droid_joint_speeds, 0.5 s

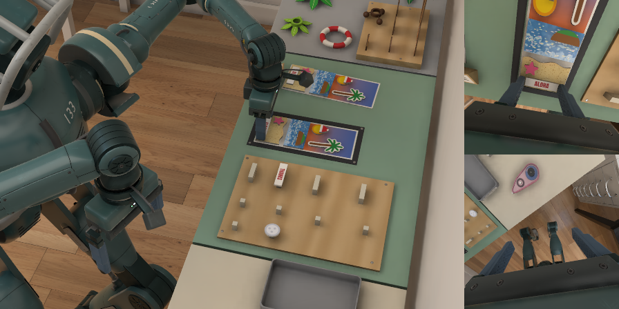R joints 138 24 -105 88 -47 98 -119, 407 -87 259, 0 0 -100, 0 -100 0, 110. L joints 78 102 -75 124 -86 91 -135, 292 439 13, -1 0 -100, 38 -92 0, 63. Torso joints 252. Base. Camera 972 -547 1234, -41 53 -74, 80 60 -2

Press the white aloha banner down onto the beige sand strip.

[0.00, 0.00, 0.00, 0.00, 0.00, 0.00, 0.00, 0.00, 0.01, -0.01, 0.03, -0.02, 0.02, 0.04, 0.00, 0.69, 0.000, 0.000, 0.000, 0.000]
